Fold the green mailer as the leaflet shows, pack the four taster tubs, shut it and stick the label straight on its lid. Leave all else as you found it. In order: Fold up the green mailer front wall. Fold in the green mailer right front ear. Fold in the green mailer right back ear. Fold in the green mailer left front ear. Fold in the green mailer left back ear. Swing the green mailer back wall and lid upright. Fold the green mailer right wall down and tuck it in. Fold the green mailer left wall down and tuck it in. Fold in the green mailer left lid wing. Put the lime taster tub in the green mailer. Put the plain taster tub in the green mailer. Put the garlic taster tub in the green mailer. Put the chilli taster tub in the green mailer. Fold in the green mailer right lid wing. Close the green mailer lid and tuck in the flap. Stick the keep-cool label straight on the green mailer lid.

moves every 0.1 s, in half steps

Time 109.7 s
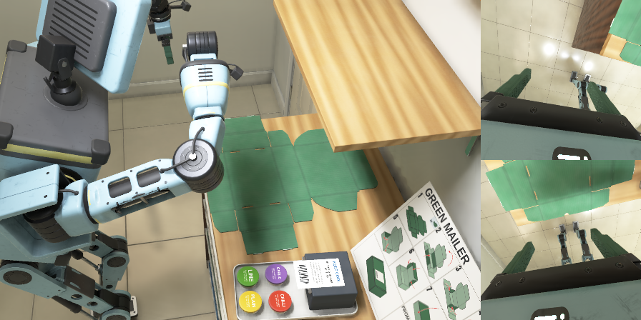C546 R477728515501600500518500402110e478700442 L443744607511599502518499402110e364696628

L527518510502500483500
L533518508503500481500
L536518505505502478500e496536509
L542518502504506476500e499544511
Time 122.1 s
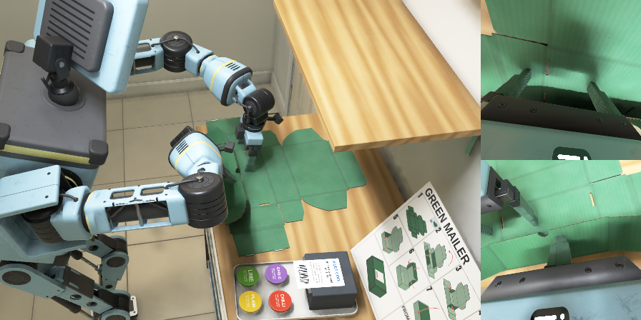C546 R497784504556582511520499402000e482712428 L504790535482598496518499402110e454726581

R524532504
R526534504
R526538504
hold
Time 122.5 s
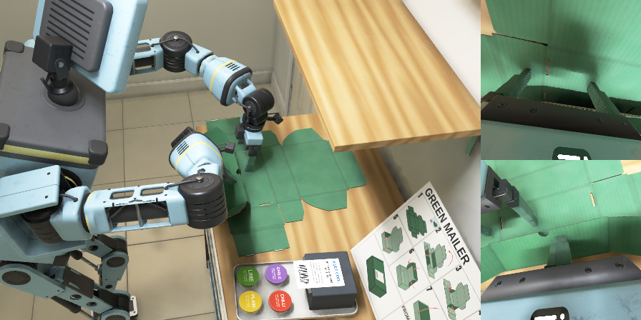C546 R497785504556582511520499402000e482712428 L504790535483598496518499402110e454726581

hold
hold
hold
hold
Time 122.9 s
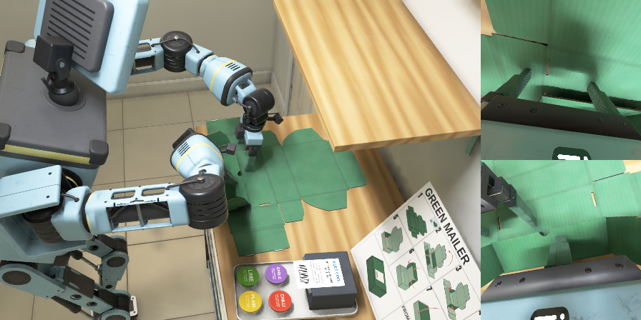C546 R498786504556582511520499402000e482713428 L504790535482598496518499402110e454726582

hold
hold
hold
hold
R491490496500500502500
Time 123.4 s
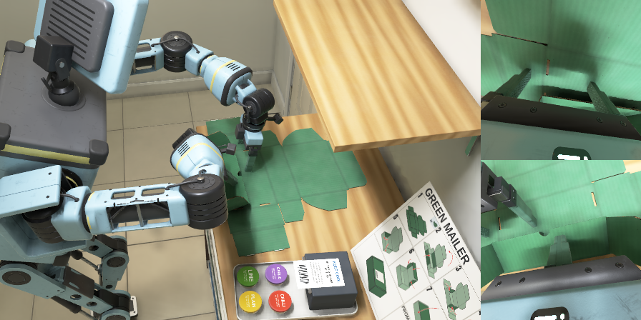C546 R498786504556582511520499402000e482713428 L504790535482598496518499402110e454726582

R464460486500500506500
R436458473500504516500
R427470464504510526500
R440490465514526532500e499500455
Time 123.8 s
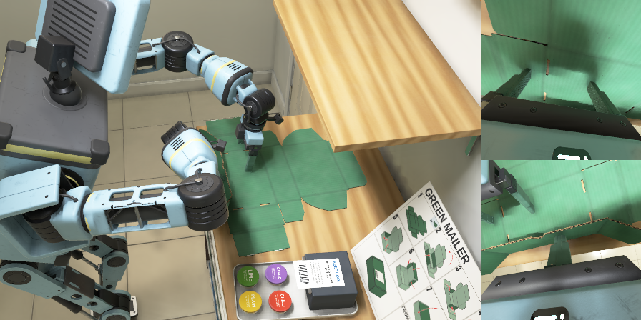C546 R486778499547588510516503401000e481708423 L504790535481598496518499402110e454726582

R460504471524540531500e500518449
R469510475531546532500e498530441
R473510474531548532500
R478510470525550533500
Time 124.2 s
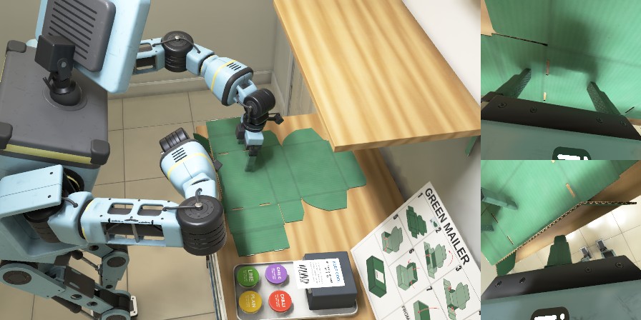C546 R478779493530594517481524405000e481713410 L504790535481598496518499402110e454726582

R485510467520550532510
R491508463516550533507
R493508463515550535500
R493508463515552535500
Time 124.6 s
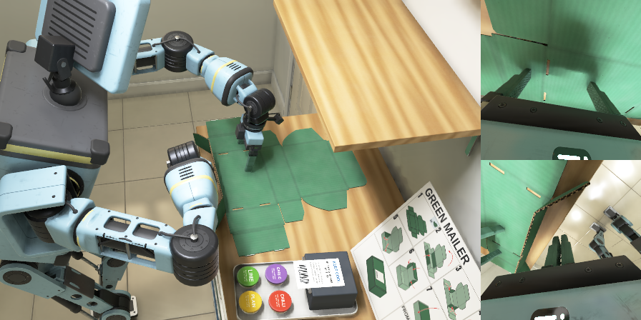C546 R475780486516596522445527421004e477720396 L504790535481598496518499402110e454726582

R493506465515552535505e474516438
R493506465515550535500
R495504464515550533500
R498504466515552533500
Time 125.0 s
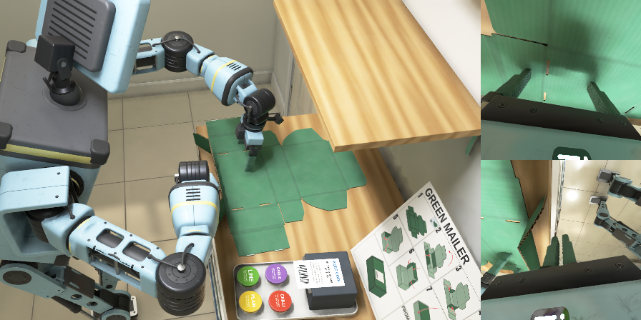C546 R473781477499595532411513457008e471724382 L504790535481598496518499402110e454726582

R504504466515548533500
R522504466510530522500
R544504469502512510504
R557502471
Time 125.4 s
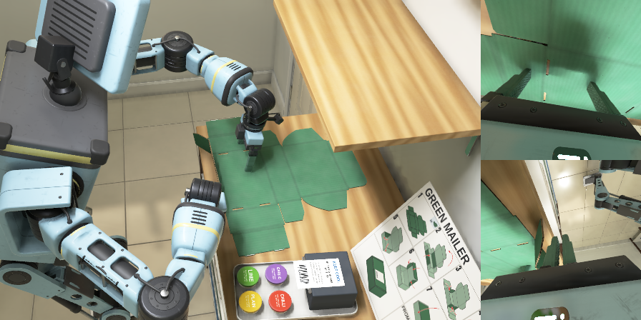C546 R476782470492591540402500480008e464727373 L504790535481598496518499402110e454726582

R559502473500500500522
R553502481e500492500
R546502495500500500540
R539502515500500500540
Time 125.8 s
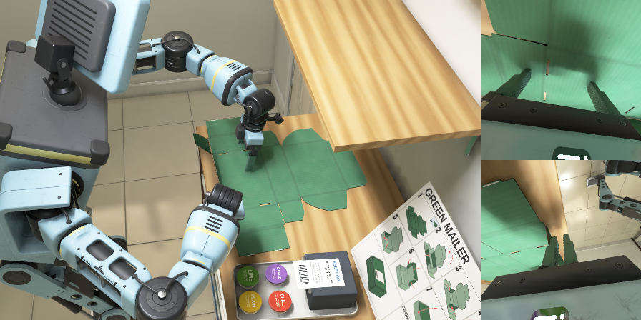C546 R488782465492591540402500480019e463726372 L504790535481598496518499402110e454726582

R531504532500500500540
R519502545500500498536
R510502555500500498525
R502502559500500500500
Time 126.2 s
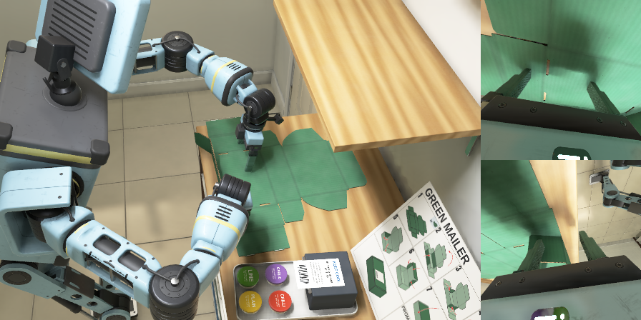C546 R492782474492591540402500480073e469726381 L504790535481598496518499402110e454726582

R497502561500500500489
R490502560500500500500
R487502557500500500470
R487502548
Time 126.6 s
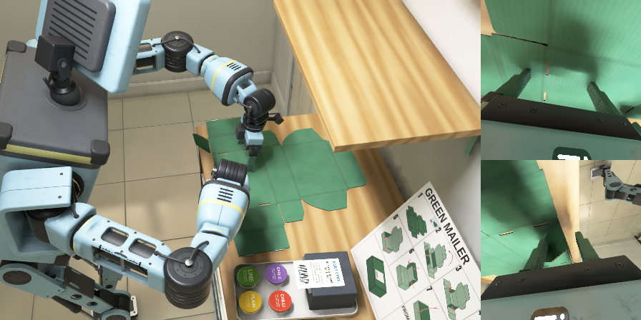C546 R490782487492591540402500480048e475727391 L504790535481598496518499402110e454726582

R489502540500500500478e514494532
R495502528 Le501506496
R499500519500500502483
R503500512
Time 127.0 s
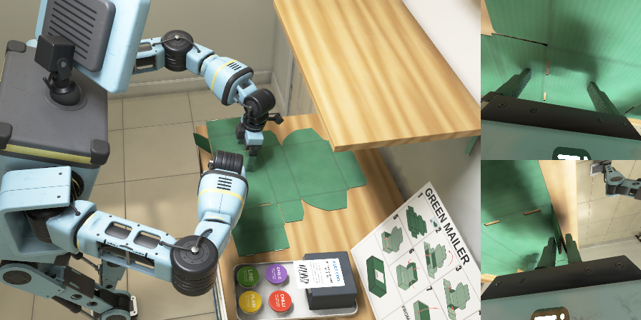C546 R489782494492592540402500480014e477726397 L504790535481598496518499402110e454725581

R504502507
R501502506502498500497
hold
hold
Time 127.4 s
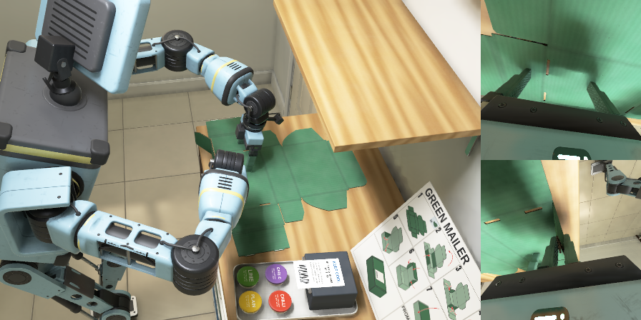C546 R489782494492591540402501480012e477726397 L504790535481598496518499402110e454725581

R500492500500500502505
R503476495500500502508
R510446481
R517430469498496499495
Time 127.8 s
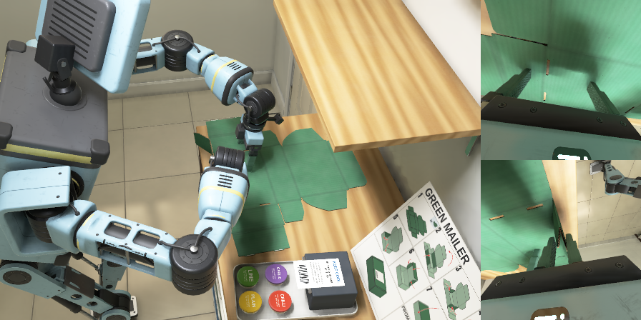C546 R489776493492591540402500480021e477724395 L504790535481598496518499402110e454725581

R531444468492476494500
R547472472484456487495
R556492476480446484500
R560498475480444484500
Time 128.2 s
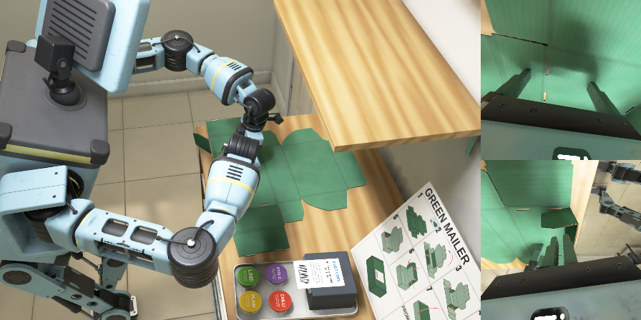C546 R498768486490595528411505454011e478719398 L504790535481598496518499402110e454725581

R562500474480442484500
R562502476479442483489
R562504476479442483500e507478537
R564506476480442484500
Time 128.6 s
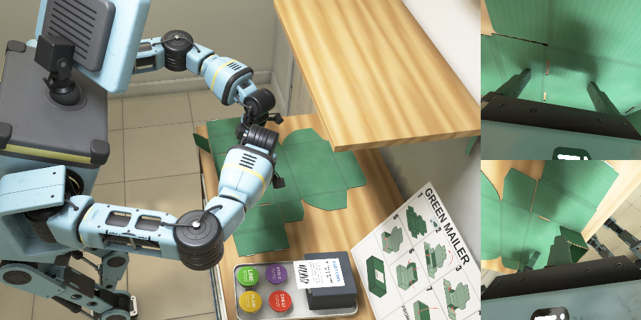C546 R511768480494599509440504420000e480715406 L504790535481598496518499402110e454725581

R567514473481442488500
R569528470482442492500
R570538468483440496500
R572548468482438500500
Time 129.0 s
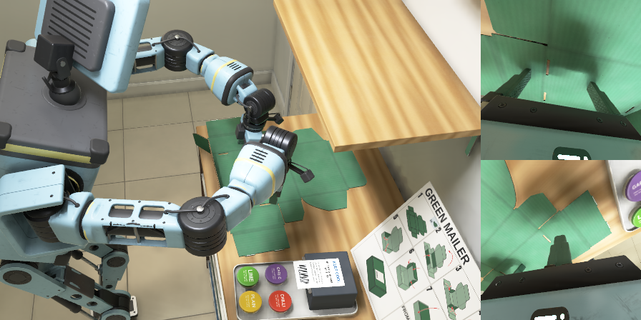C546 R526772474500600494481494402000e481716414 L504790535481598496518499402110e454725581

R570552468482440500500
R565554471484444500500
R544558485490464500500
R520558499
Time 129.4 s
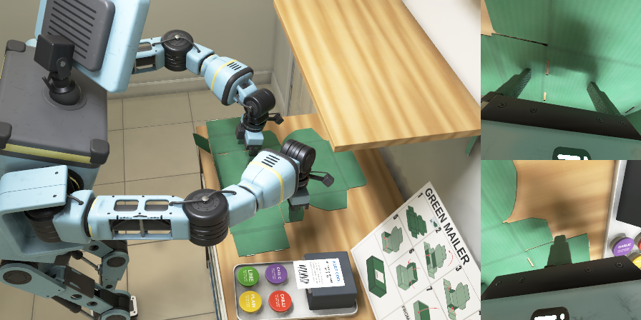C546 R538784468503598483519483403000e482722424 L504790535481598496518499402110e454725581

R507542504
R503524503
R502516501
R502516500
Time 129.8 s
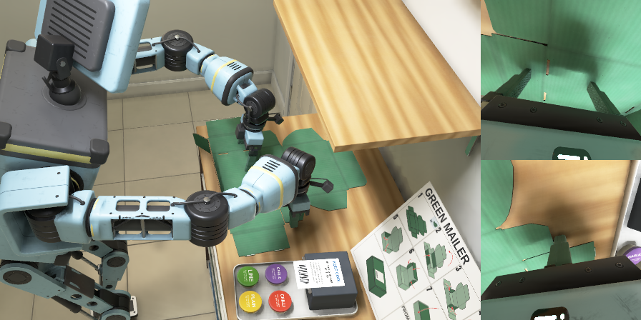C546 R539790468503598483519482403000e482725425 L504790535481598496518499402110e454725581

hold
R502508500
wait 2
R505506503500498500500
R508504506
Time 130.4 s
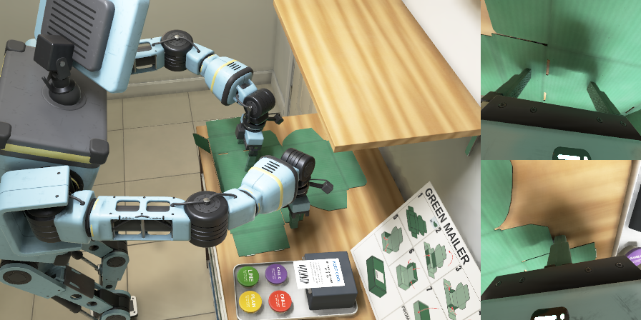C546 R539791468504598483519482403000e482725425 L504790535481598496518499402110e454725581

R507504513
R503504514
R500504516
R499502515
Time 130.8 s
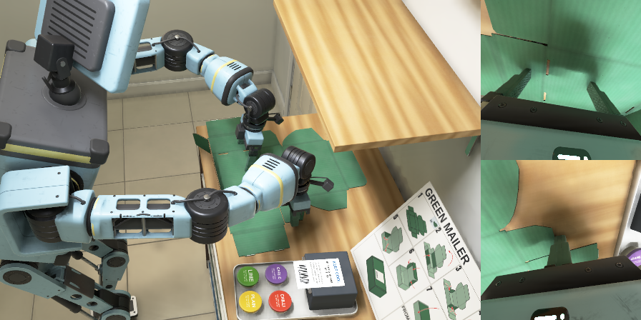C546 R540791470504598482520482404000e482725428 L504790535481598496518499402110e454725581

R499490515
R499476515
R499470519
R497470521
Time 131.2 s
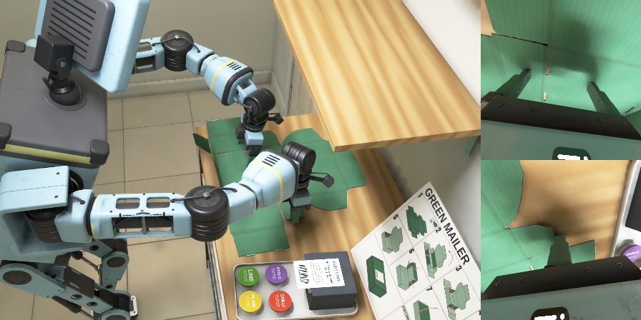C546 R539786471504598481520481404000e482723428 L504790535481598496518499402110e454725581

R498472525
R498478523504498501500
R500486510513498503500
R505496495522500505500
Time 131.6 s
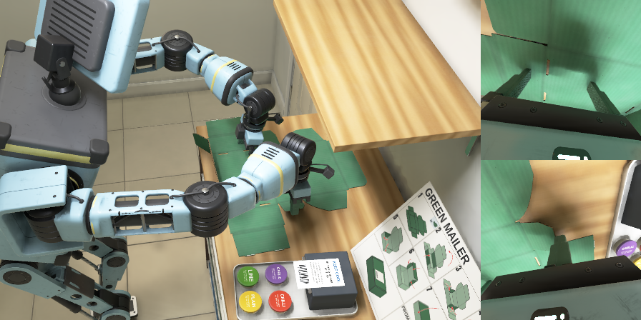C546 R539781473503599485521485403000e482721428 L504790535481598496518499402110e454725581

R506512484532500504500
R507528480540500504500
R508542482547500505500
R507544488548500502500
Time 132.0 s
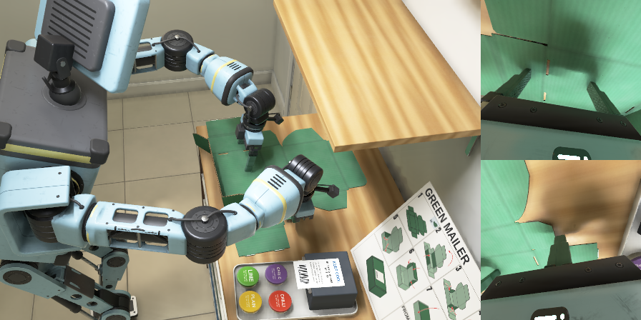C546 R540786469500599513521513403000e481727413 L504790535481598496518499402110e454725581

R504526501542498502500
R502504516533498502500
R501492522531498501500
R501488522531498501500
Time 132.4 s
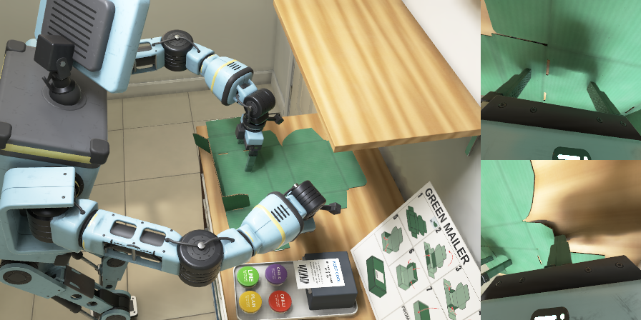C546 R540789471499593537522537410000e479733404 L504790535481598496518499402110e454725581

R498480535528498497500
R493472553522498497500
R488470561514496499500
R489466556508498498500
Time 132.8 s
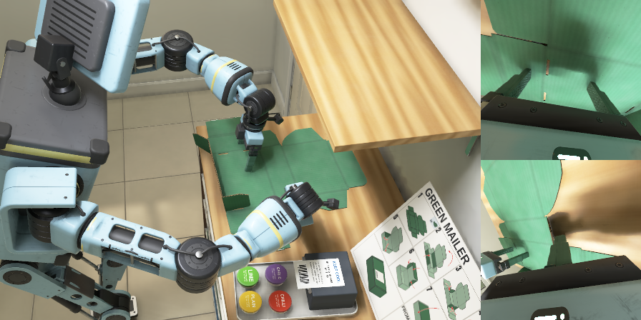C546 R539782480500584555525553419000e478735403 L504790535481598496518499402110e454725581

R491470554
R489480556e512482530
R490498558496500499500
R490512558489502499500
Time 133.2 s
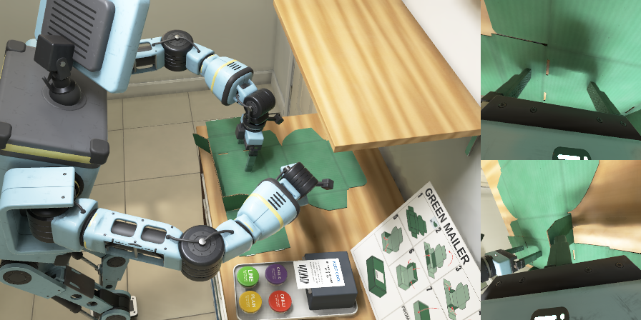C546 R536778492501584555525553419000e480732409 L504790535481598496518499402110e454725581

R492526551481502499500
R495536545476504496500
R496540532474504494500
R497540519472504495500
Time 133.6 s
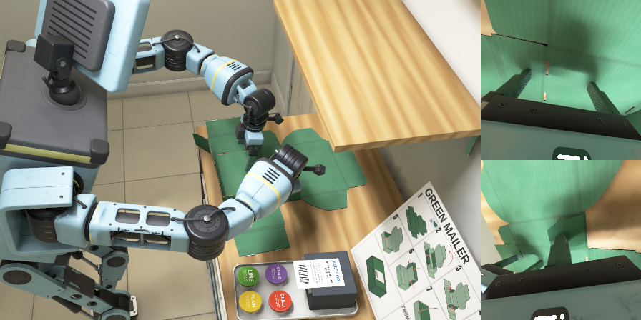C546 R534785501505592540524537411000e482730421 L504790535481598496518499402110e454725581

R499534511476504496500
R500528506483502496500
R502518501
R502518501496500499500
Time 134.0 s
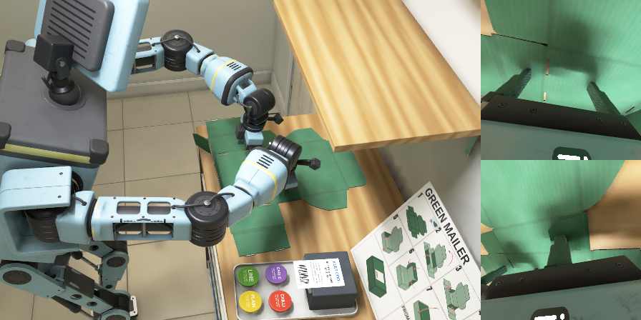C546 R534788503508596527524524406000e482729428 L504790535481598496518499402110e454725581

hold
hold
R501474489496500501510
R499430478492502500525
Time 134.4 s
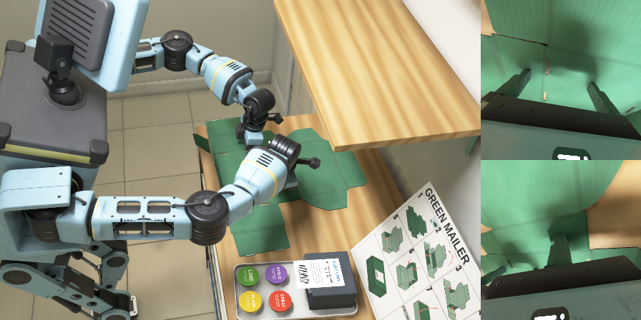C546 R534787502508597524524522405005e482727428 L504790535481598496518499402110e454725581

R489402474487502497500
R469410475483502496535 L494522501501502504488
R450436473483502496500 L496484501
R436464475485502498540 L500440502501500504476
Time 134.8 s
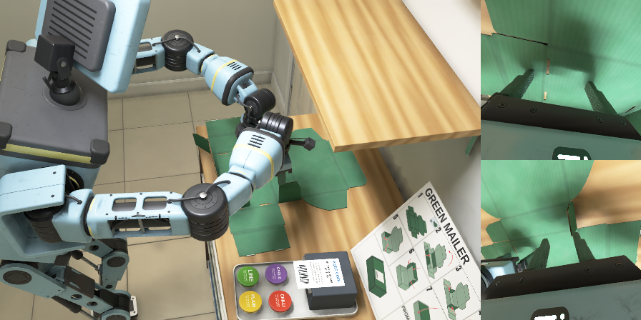C546 R527768496512598513522510403053e482715422 L504789535480598496518500402098e454724581

R422482476487502499533 L505404503500496500500
R416496476489502499540e495478464 L499402502500494500486
R424516478492500500529e495486472 L484422504498484500500
R438534484492500500500e498502482 L473442509496470499484
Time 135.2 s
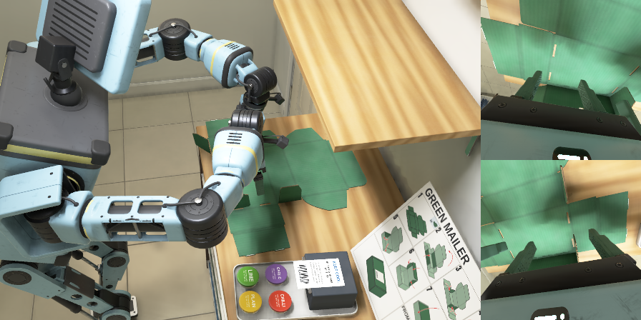C546 R512766492514599506521503402103e481710414 L503771535480598495522500402072e452715584

R461560491 L458462514493456496500
R479588497 L442484516493444496482
R494582500 L436484516493440496500
R498572499 L432490517491440496482e437492578
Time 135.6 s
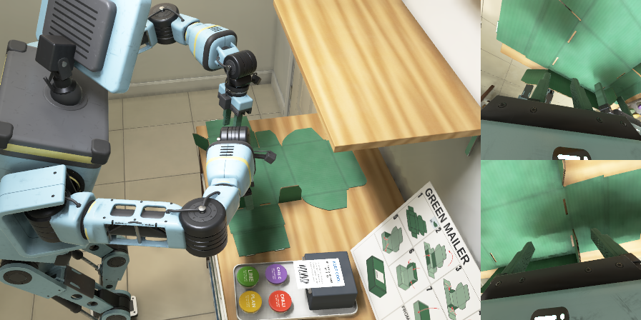C546 R505782490514599503521500402110e482717413 L491763539488598484560494420040e442712600

R500548500 L434492516490440494500e432488573
R498526500 L436494516491440496492
R498516500 L436498510490440502500
R500518498 L438504501487442507496
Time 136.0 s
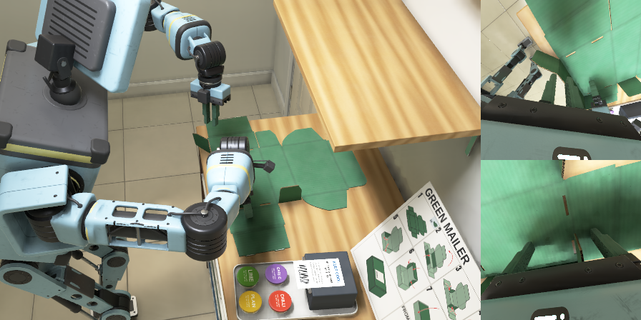C546 R505789490514599503521500402110e482721414 L477762542500597475589488455018e428711614

R502516500 L444508491484442510500
R502516500 L445514487483442513497
R502518500 L449520486483444515500e459512527
L456526488483446515500e459508525
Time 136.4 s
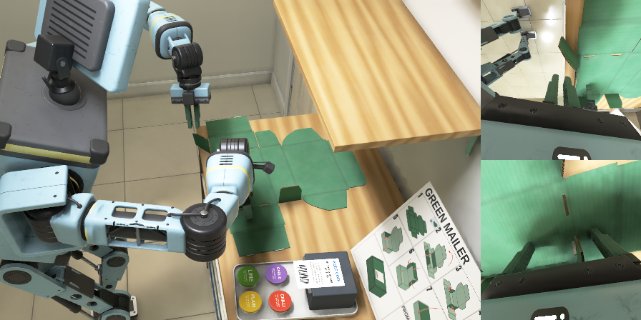C546 R505790490514599503521500402110e482722414 L464764539506594465600493499011e418713621

L467538490486460512500
L478552493491476506500
L487572497497488503500
L496574499499496502503
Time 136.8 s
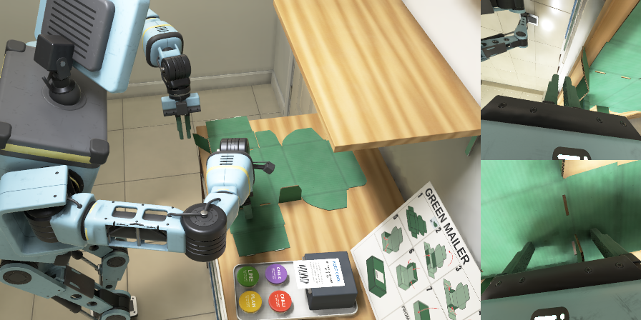C546 R505790490514599503521500402110e482722414 L459773538509591460598499520011e413718624

L500550500
hold
L502502501502500500496
hold
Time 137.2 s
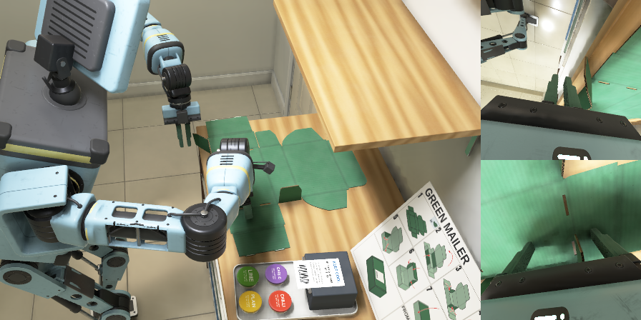C546 R505790490514599503521500402110e482722414 L458782538509591460598500521010e414721624

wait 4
L504502501
hold
hold
hold
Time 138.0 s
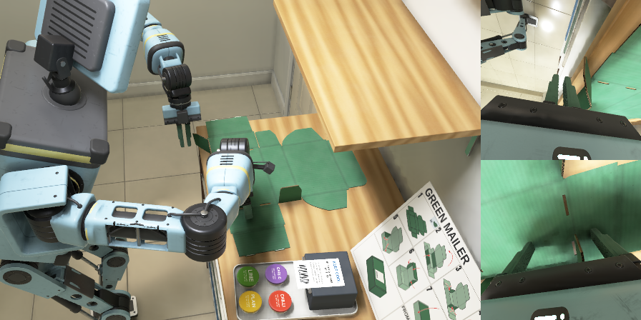C546 R505790490514599503521500402110e482722414 L459782538509592461598500521010e414721624

R502524500 L520500524
R502530500 L538502546500500500503
R502532500 L546502552
L545502547500500500521
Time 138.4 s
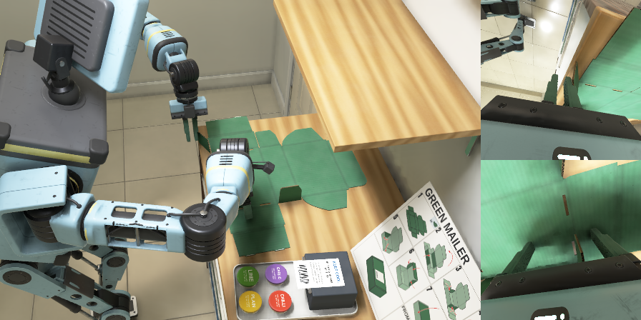C546 R505790490514599503521500402110e482722414 L463782544509592461598500521013e412721625

L544502534e502496500
L542502520500500500527e513494495
L544502502
L542502486500500500525
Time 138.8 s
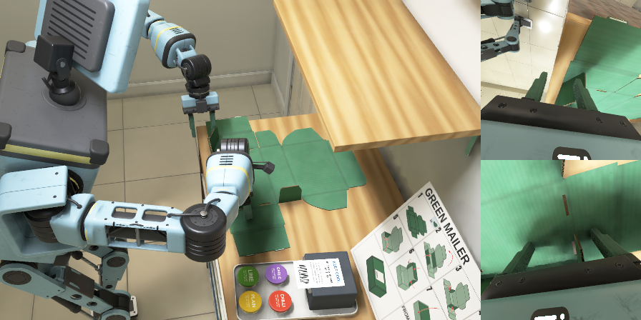C546 R505790490514599503521500402110e482722414 L472782550509591460598500521052e414721624

L537502468
L534502454500498500505
L525502444
L520502441500500500488
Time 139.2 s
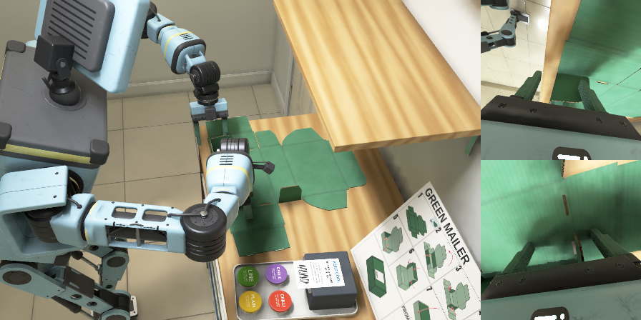C546 R505790490514599503521500402110e482722414 L479782540509591460598500522072e424721618

L517502442e542494469
L513500445500500500476e538492470
L511500452e533496473
L507502461500502500478e524500480
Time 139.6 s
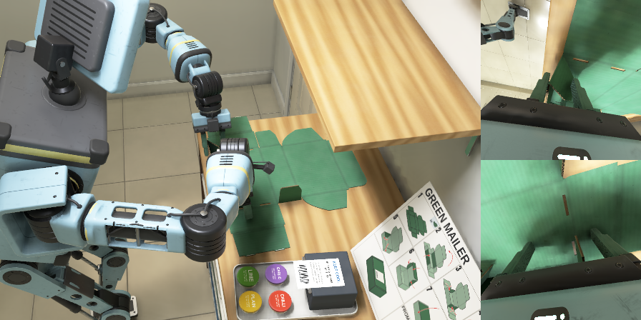C546 R505790490514599503521500402110e482722414 L481782530509592461598500521042e433720611

L507502471e518498483
L508500482498500500483
L508502492
L509502496
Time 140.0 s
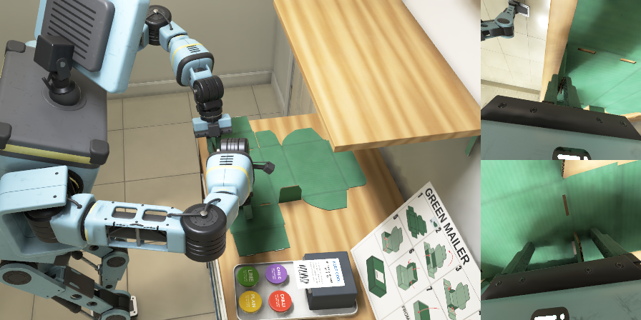C546 R505790490514599503521500402110e482722414 L482782524509591460598500521012e436720608

hold
hold
hold
L505492505500500500505
L504478509500500500508
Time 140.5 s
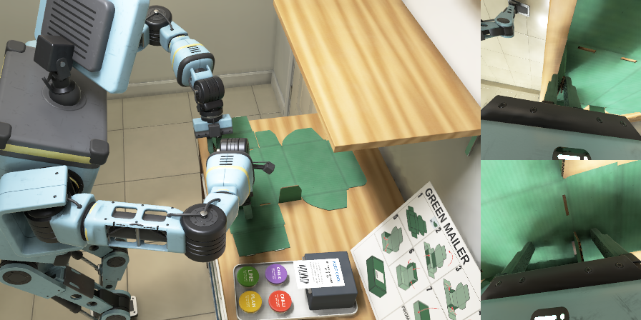C546 R505790490514599503521500402110e482722414 L483782524508591460598500521012e436720608

L504450524
L507430535502504500495
L519444543510522498500
L532472546519544495495
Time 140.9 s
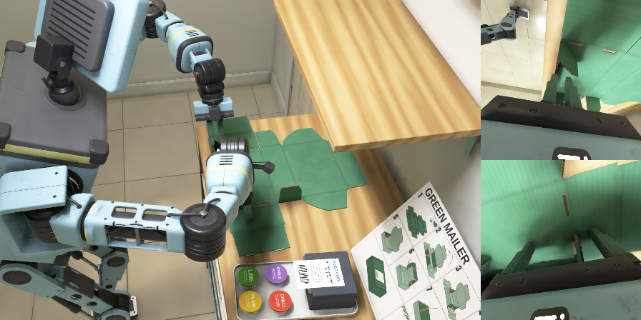C546 R505790490514599503521500402110e482722414 L484769531507592463599498514015e433715611

L540492546526554496500
L547498546527556493500
L547502548527558493500e527482469
L547502548527558493489
